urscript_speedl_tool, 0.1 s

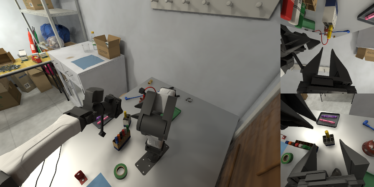R -32 516 465, -77 62 17, 23 1 97, 73. L -112 496 446, 52 47 71, -81 1 59, 26. Camera 655, 0 64 77, 100 0 0

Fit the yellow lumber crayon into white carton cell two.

halt
